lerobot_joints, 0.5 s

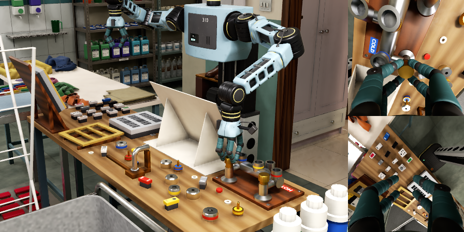R joints 142 100 -117 126 -82 115 74, 321 -400 355, 0 0 -100, -71 71 0, 27, tips 19 -22 131, 19 22 131, -19 22 131, -19 -22 131. L joints 70 81 -95 84 -90 65 23, 414 517 97, 0 0 -100, 94 34 0, 7, tips 19 11 130, 19 -12 131, -19 -10 130, -19 11 130. Torso joints 844. Base. Camera 1361 1524 684, -55 -77 -31, -81 58 -1
{"right_j1.pos": 142.2, "right_j2.pos": 100.1, "right_j3.pos": -117.2, "right_j4.pos": 125.5, "right_j5.pos": -81.8, "right_j6.pos": 114.7, "right_j7.pos": 74.2, "right_grip.pos": 24, "right_thumb_x.pos": 18.6, "right_thumb_y.pos": -21.7, "right_thumb_z.pos": 131.2, "right_index_x.pos": 18.6, "right_index_y.pos": 21.7, "right_index_z.pos": 131.3, "right_middle_x.pos": -18.6, "right_middle_y.pos": 21.7, "right_middle_z.pos": 131.3, "right_ring_x.pos": -18.6, "right_ring_y.pos": -21.8, "right_ring_z.pos": 131.3, "left_j1.pos": 70.0, "left_j2.pos": 81.1, "left_j3.pos": -94.9, "left_j4.pos": 83.6, "left_j5.pos": -90.3, "left_j6.pos": 65.0, "left_j7.pos": 22.9, "left_grip.pos": 6, "left_thumb_x.pos": 19.2, "left_thumb_y.pos": 11.0, "left_thumb_z.pos": 130.4, "left_index_x.pos": 18.6, "left_index_y.pos": -12.2, "left_index_z.pos": 130.5, "left_middle_x.pos": -18.6, "left_middle_y.pos": -10.0, "left_middle_z.pos": 130.3, "left_ring_x.pos": -18.6, "left_ring_y.pos": 11.0, "left_ring_z.pos": 129.8, "t1.pos": 843.6, "forward.pos": 0.0, "left.pos": 0.0, "turn_left.pos": 0.0}

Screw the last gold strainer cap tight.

{"right_j1.pos": 142.3, "right_j2.pos": 99.9, "right_j3.pos": -117.2, "right_j4.pos": 125.4, "right_j5.pos": -81.7, "right_j6.pos": 114.6, "right_j7.pos": 74.3, "right_grip.pos": 24, "right_thumb_x.pos": 18.6, "right_thumb_y.pos": -21.9, "right_thumb_z.pos": 131.3, "right_index_x.pos": 18.6, "right_index_y.pos": 21.7, "right_index_z.pos": 131.4, "right_middle_x.pos": -18.6, "right_middle_y.pos": 21.7, "right_middle_z.pos": 131.4, "right_ring_x.pos": -18.6, "right_ring_y.pos": -21.7, "right_ring_z.pos": 131.4, "left_j1.pos": 70.9, "left_j2.pos": 80.9, "left_j3.pos": -95.9, "left_j4.pos": 83.3, "left_j5.pos": -90.2, "left_j6.pos": 65.1, "left_j7.pos": -47.5, "left_grip.pos": 0, "left_thumb_x.pos": 18.2, "left_thumb_y.pos": 0.9, "left_thumb_z.pos": 125.8, "left_index_x.pos": 19.6, "left_index_y.pos": 4.9, "left_index_z.pos": 122.7, "left_middle_x.pos": -17.6, "left_middle_y.pos": 5.7, "left_middle_z.pos": 122.6, "left_ring_x.pos": -17.6, "left_ring_y.pos": -2.4, "left_ring_z.pos": 123.3, "t1.pos": 843.2, "forward.pos": 0.0, "left.pos": 0.0, "turn_left.pos": 0.0}
